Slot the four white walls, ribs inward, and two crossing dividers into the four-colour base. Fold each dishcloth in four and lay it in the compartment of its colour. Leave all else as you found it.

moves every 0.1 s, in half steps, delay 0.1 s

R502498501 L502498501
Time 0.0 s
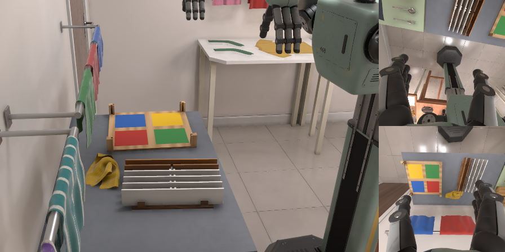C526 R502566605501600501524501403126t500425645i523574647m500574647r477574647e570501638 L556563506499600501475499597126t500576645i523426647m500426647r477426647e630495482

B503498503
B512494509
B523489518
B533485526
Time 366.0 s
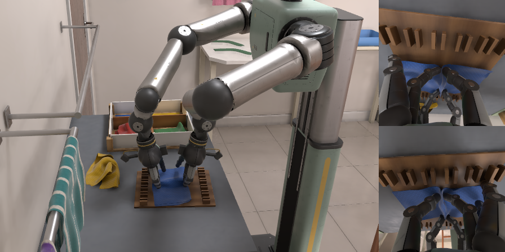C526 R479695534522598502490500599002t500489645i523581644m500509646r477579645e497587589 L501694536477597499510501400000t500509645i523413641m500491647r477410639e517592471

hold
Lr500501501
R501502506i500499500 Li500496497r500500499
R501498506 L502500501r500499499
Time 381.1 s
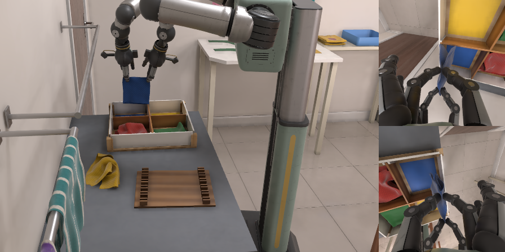C526 R436650670504596529490471595000t500490645i523577645m500508646r477578645e482545692 L458649672466591523510528405000t500509645i523412639m500491647r477412640e474559587

R488502526504498501500 L486500528507498503500
R488502526505496503500 L486502528506496501500e504504516
R486500526505496503500 L486502526504496501500e504504518
R486500526507498503500 L486500528505498503500
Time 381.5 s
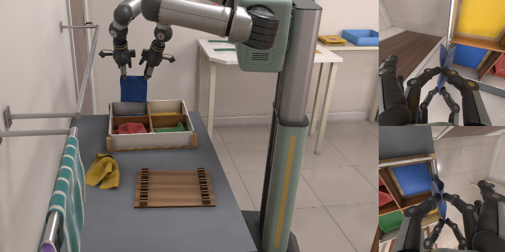C526 R432651675503595532488468594000t500490645i523577645m500508646r477578645e482545692 L454650678465590526512532406000t500509645i523412639m500491647r477412640e475560591

R488500526506498501500 L489498529507498503500
R487500524504496501500 L488500526506498501500
R486500526505496503500 L486500528504498501500
R488502526505498503500 L486500528504496501500
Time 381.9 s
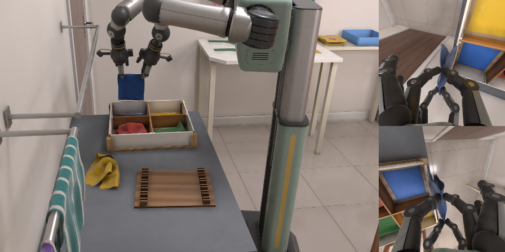C526 R428651682501593536486464592000t500490645i523577645m500508646r477578645e482546692 L450650685463588529514536408000t500509645i523412639m500491647r477412640e475562594

R488502526504498501500 L488502528504496501500
R487506524504498501500 L488508526505498503500e508502523
R488512519505498503500 L489512521507498503500e508494523
R492520516505498503500 L492518516e504514516
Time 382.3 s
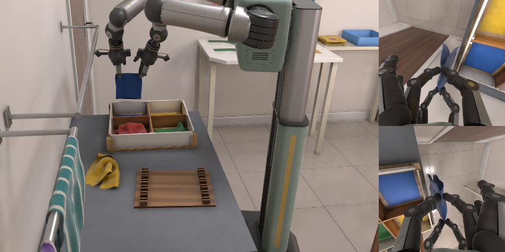C526 R425652687499592539485461591000t500490645i523577645m500508646r477578645e481547692 L447651691462587530515538409000t500509645i523412639m500491647r477412640e477563599

R495526512504498501500 L493524512504500501500
R497528505 L497530507
R500530500502498501500e489540498 L500530500502500501500
R501532498 L503530495
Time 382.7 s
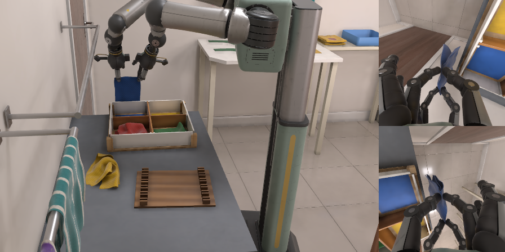C526 R423658690498591541484459590000t500490645i523577645m500508646r477578645e480552691 L445657694461586533515541410000t500509645i523412639m500491647r477412640e477567602

R505532497 L503532493
R506530490 L504530489502500500500
R504526483 L504526483
R505522476 L507524476
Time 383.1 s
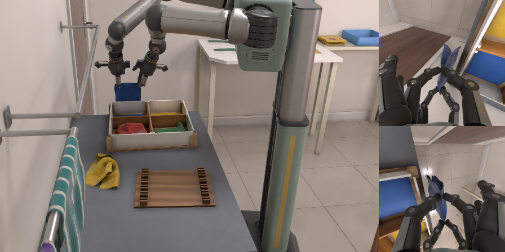C526 R423665690497591542484458589000t500490645i523577645m500508646r477578645e479558691 L445664693461586533516542411000t500509645i523412639m500491647r477412640e477572601

R506518472 L508518471
R507514470 L507512470
R509512467 L507510468498500500500e493498481
R507508470 L507510468
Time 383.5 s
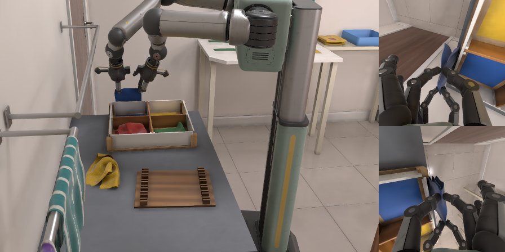C526 R424671683497591542484458589000t500490645i523577645m500508646r477578645e478562686 L446669687461586534516542411000t500509645i523412639m500491647r477412640e475574596

R507508470498500499500 L507510470
R509510467 L507510468498500499500
R507512468 L507512468
R507512468498500500500 L507512468
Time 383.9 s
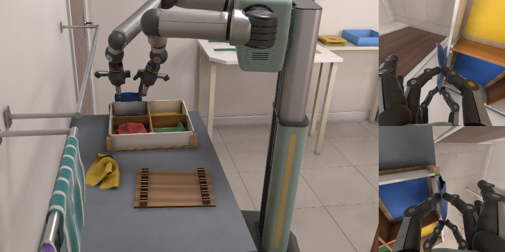C526 R425673676498591541484459590000t500490645i523577645m500508646r477578645e478565682 L448672680461586532516541410000t500509645i523412639m500491647r477412640e474574592

R507510470 L507512468498498500500
R507510470498500500500 L507512470
R510512471496500499500 L505512470498500499500e498500484
R508514471 L507512470496502499500
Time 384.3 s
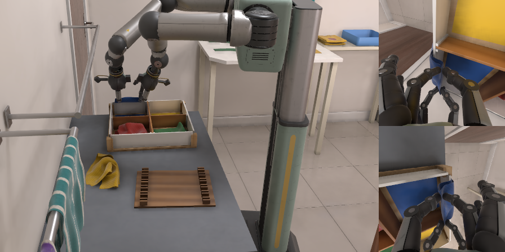C526 R426676670498592540484461590000t500490645i523577645m500508646r477578645e478568677 L449675673461587531516540410000t500509645i523412639m500491647r477412640e473575587

R505512470498500500500 L505512470
R507512470498500500500 L507514470498500499500
R507512470496500501500 L507512470498498499500
R508512471e503530485 L507512470496500499500
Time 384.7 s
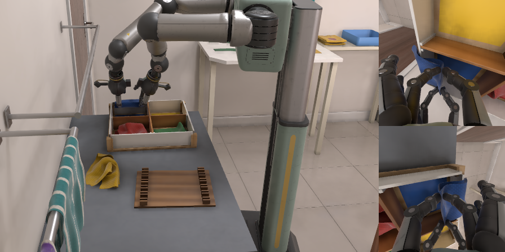C526 R427679663498593538484463591000t500490645i523577645m500508646r477578645e479571673 L449678667462588529516537409000t500509645i523412639m500491647r477412640e472575583

R508510471496500499500 L507510470496500501500
R508508471496500499500 L505508470496500501500e499498486
R507506470496500499500 L507506470494500499500e500482500
R508504471494500499500 L506504472494500499500e499478504
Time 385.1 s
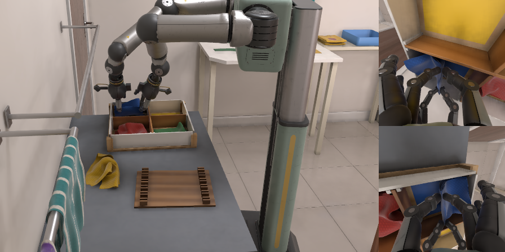C526 R428682656499594535483465592000t500490645i523577645m500508646r477578645e480575670 L451681660462589526516534408000t500509645i523412639m500491647r477412640e472575579

R508502480 L505502476496500499500e499480502
R505502486496500501500 L504502483496500499500
R505502488 L504500489
hold
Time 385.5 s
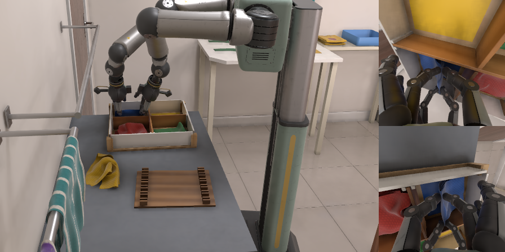C526 R429683652499595532483469593000t500490645i523577645m500508646r477578645e480576668 L451681655463590523516531406000t500509645i523412639m500491647r477412640e472571580

hold
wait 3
L502498501
R503496503
L502498501
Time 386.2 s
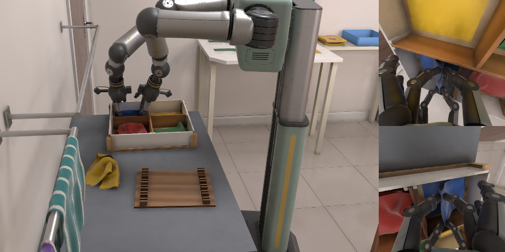C526 R429683651499595532483469594000t500490645i523577645m500508646r477578645e480576668 L451681655463590523516531406000t500509645i523412639m500491647r477412640e472571579

R504498501
L502500501
hold
hold
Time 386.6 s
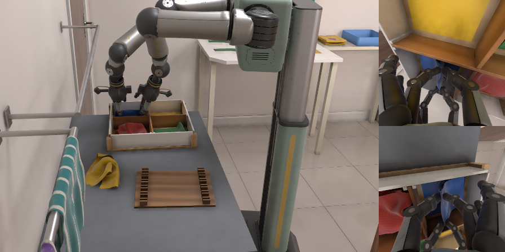C526 R429683651499595532483469594000t500490645i523577645m500508646r477578645e480576669 L451682655463590523516531406000t500509645i523412639m500491647r477412640e472571579

hold
R504494499 L501494498
R503490497t500505497i500505498m500491495r500505498 L503490495t500498498i500497499m500504498r500497498
R503488497t500496499i500515492m500502498r500512494 L503488495t500506499i500491494m500496499r500491494
R503490497t500488500i500519489m500511500r500518489 L503490495t500512500i500487491m500489500r500488491
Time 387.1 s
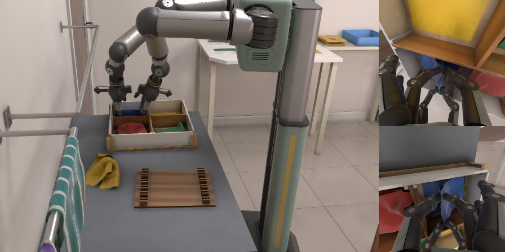C526 R429682651499595532483469594000t500490645i523578645m500509646r477578645e480576668 L451681655463590523516531406001t500509645i523411639m500491647r477412640e472570579

R503490497t500487501i500517489m500512501r500516489 L503490495t500513500i500489491m500488500r500489491
R503490495t500489501i500512490m500511502r500512491 L501490498m500491501r500493494
R505490495t500495500i500507494m500505500r500507495 L501490498t500505500
R505490497m500502500 L503490495i500496496
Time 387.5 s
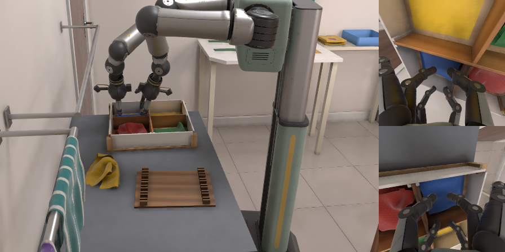C526 R429680650499595532483469594022t500479645i523598633m500519647r477597633e480574668 L452679654463590523516531406022t500521645i523400631m500481646r477399630e472569578

R504490499r500503498 L503490495i500496496
R504488499r500502498 L503488495
R503486497498500499500 L501488498498500499500
R502484500496500499500r500501499 L502486500496500499500
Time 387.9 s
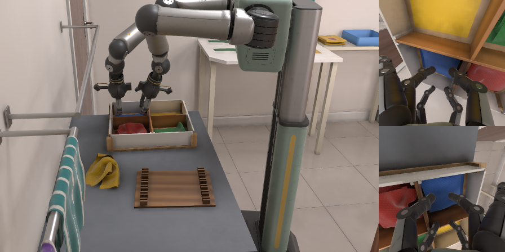C526 R430678649499595532483469594026t500478645i523603629m500521647r477601630e480573668 L452677653463590523516531406026t500522645i523401632m500479647r477397629e472568576

R502480501494500499500 L504482499494500499500
R504476499491500498500 L504476499491500498500i500496496
R505470495489500496500 L503468495489500496500e504472518
R504466489485500497500 L504466489486500495500e506466515
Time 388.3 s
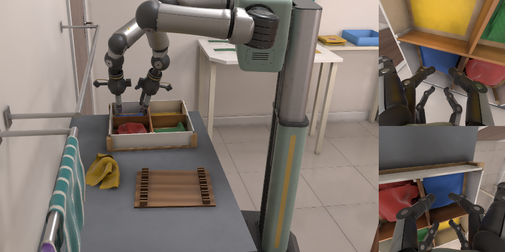C526 R430675649500596528483472595026t500478645i523603629m500521647r477603629e479569672 L452674652464591520517527405026t500522645i523401633m500479647r477397629e472565578

R506466484485500497500 L506468482485500495500i500496496
R507472478485500497500 L507474478485500497500
R508476471485500497500 L508476473485500497500
R508478471485500497500 L508478471485500497500i500496496
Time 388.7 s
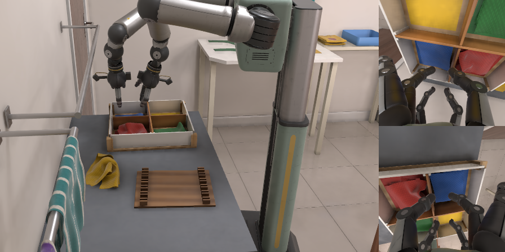C526 R430668645502599516483484597026t500478645i523603629m500521647r477603629e478564678 L453667648467594509517516403026t500522645i523402633m500479647r477397629e473558581

R509482475487500499500 L508482473487500499500
R508486480489500498500 L507486478489500498500
R508490484491500498500 L505490485491500498500i500496496
R505492488 L504492489494500499500
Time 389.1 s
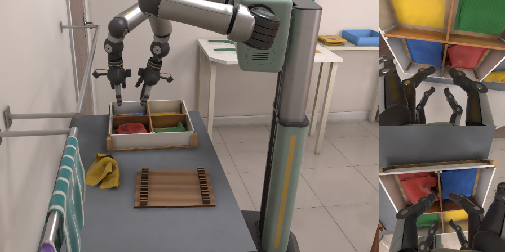C526 R431664640504600508482493598026t500478645i523603629m500521647r477603629e478562681 L454663643468595501517507402026t500522645i523402633m500479647r477397629e474554582

R503494495
hold
Li500496496
hold
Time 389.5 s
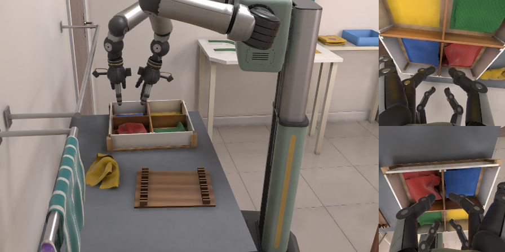C526 R432663637505600505482496598026t500478645i523603629m500521647r477603629e478562682 L455662641469595498517504402026t500522645i523402633m500479647r477397629e474553582

hold
Lt500503501i500497498m500497501r500501501
Lt500516505i500503503m500485504r500508507
R504498499498500500500 Lt500531505i500511507m500466504r500518513
Lt500544500i500518511m500459500r500525515
Lt500540496i500519510m500462496r500521511
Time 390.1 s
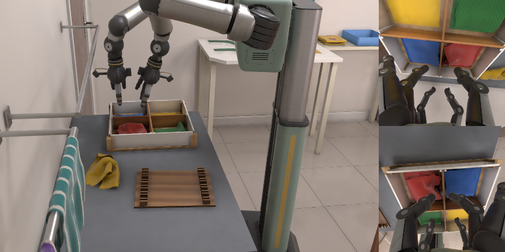C526 R432663637504600504482497598026t500478645i523603629m500521647r477603629e478562682 L455662641469595498517504402066t500541650i523409638m500457652r477409638e474553582

Li500514507m500476495r500513506
Lt500515496
hold
hold
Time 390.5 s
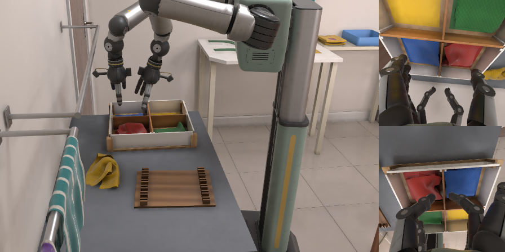C526 R432663637504600504482497598026t500478645i523603629m500521647r477603629e478562683 L455662641469595498517504402126t500573646i523425646m500427647r477426646e474553582

R503498505 L503498495t500498499i500504500m500503500r500504500
R502496508 L503500493500500498500t500494500i500508500m500507500r500507500
R500494510498502500500 L502500491499500496500t500491500i500510500m500510500r500509500
R501492514498502499500 L501502487501500494500t500490500i500510500m500510500r500510500
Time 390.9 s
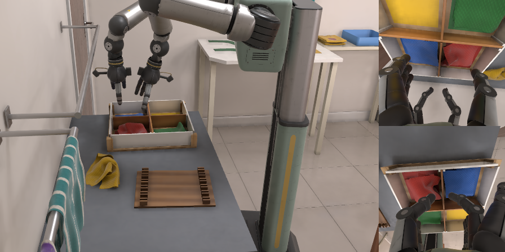C526 R432663638504600504483497598026t500478645i523603629m500521647r477603629e478562683 L455662640470595498517503402121t500570645i523432647m500432647r477432647e474553581

R500490518496502499500 L502502483501500494500t500491500i500510500m500510500r500510500
R501490520496502499500 L502502481499500494500t500493499i500510499m500510499r500511499
R501490522496502499500 L504504481499502494500t500494499i500511499m500511499r500511499
R501490522496502501500 L502504481500502492500t500494500i500511500m500511500r500511500
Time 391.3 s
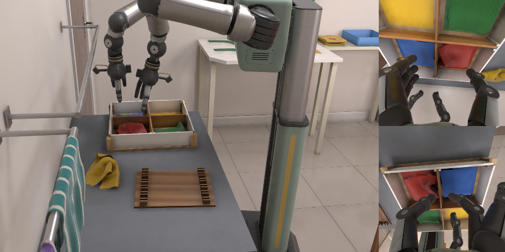C526 R432662642505600501484500599026t500478645i523603629m500521647r477603629e478561688 L455663637474597498517502402101t500561646i523443647m500443647r477443647e474554578

R499488523496502501500 L502502481500500492500t500493499i500511500m500511500r500511500e500498482
R501488522496502499500 L501502479501500494500t500492499i500511500m500511500r500511500
R503490522496502499500 L502504481501500494500t500491500i500512500m500511500r500511500
R505490521496502499500 L502504483499500494500t500490500i500512500m500511500r500511500
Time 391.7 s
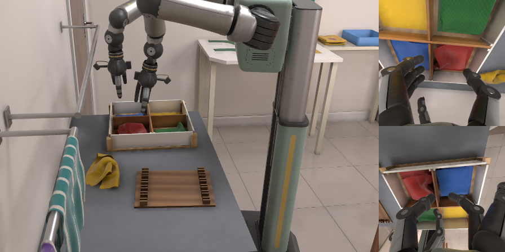C526 R431659647506600498486503599026t500478645i523603629m500521647r477603629e479560695 L455664632480598498517502401077t500553645i523458646m500458646r477458646e474553573

R508490523496502499500 L502506483499500494500t500490500i500512500m500512500r500512500
R509490522493502497500 L502506483501502494500t500490500i500512500m500512500r500512500
R511490520495504497500 L500508482501502494500t500490500i500512500m500512500r500512500
R513490520496504499500 L500508482501500494500t500490500i500510500m500510500r500510500
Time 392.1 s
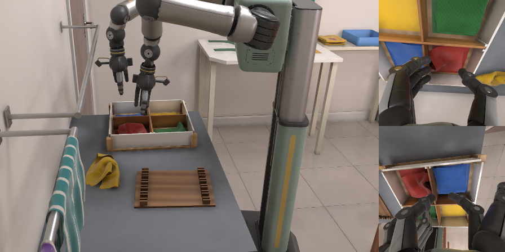C526 R432658651507600494487507599026t500478645i523603629m500521647r477603629e480559702 L455666629484599498516501401057t500544645i523470647m500470647r477470647e474554569

R515492519496502499500 L502508483501500494500t500489500i500505500m500505500r500505500
R517492519495502497500 L501508485501500494500t500488500i500503500m500504500r500504500
R518492516495502497500 L501510485t500488500
R518492516497504497500 L501510485501500496500t500499500m500501500r500501500
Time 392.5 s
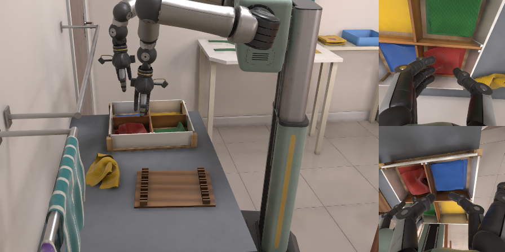C526 R435656656508599490490511599026t500478645i523603629m500521647r477603629e481558710 L455668625489599499516500401034t500531645i523479646m500479647r477479647e473556566

R520492516497504497500 L501510487501500494500t500497499i500503500m500503500r500503500
R520494514495502497500 L499510486t500498500i500501500m500501500r500501500
R520494514495502497500 L501510487499500496500t500495500
R522494515497502497500 L502508489501500496500i500499500m500499500r500499500
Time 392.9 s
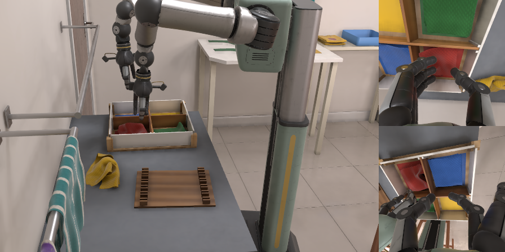C526 R439655659510599487493514599026t500478645i523603629m500521647r477603629e483558716 L454671622493600499516500401028t500527645i523481646m500481647r477481646e473558563

R522494515497502497500 L500508490t500499500
R519494512495502497500 L500508490501500498500t500497499i500502500m500501500r500501500
R519494512495504497500 L502510489501500496500t500499500i500499500m500499500r500499500
R522494513 L501510487499500496500t500498500i500501500m500501500r500501500
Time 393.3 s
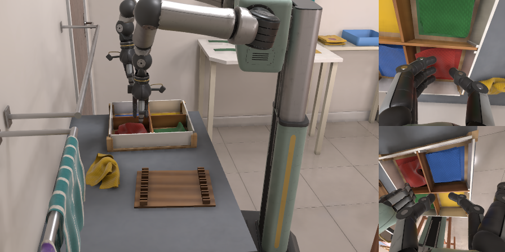C526 R443654662512598484495517598026t500478645i523603629m500521647r477603629e485558722 L454673620496600500516501401025t500523645i523481647m500481647r477481647e473559561

R520494516498502499500 L501510487499500496500i500499500m500499500r500499500
R520492514495502497500 L500508490501500496500
R519494510 L500508492
R514496509498502499500 L500506492500500498500
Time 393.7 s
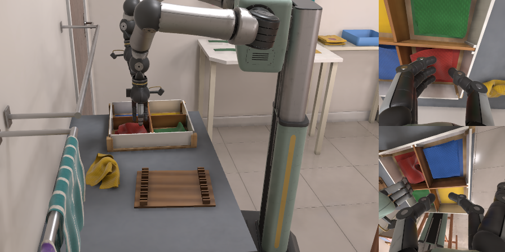C526 R447653666513597481497520598026t500478645i523603629m500521647r477603629e488558728 L454675618499600500516500401024t500522645i523480647m500480647r477480647e473561560

R512496507 L503504493
R510498506500502498500 L503502495e500496500
L501500498502500500500
hold
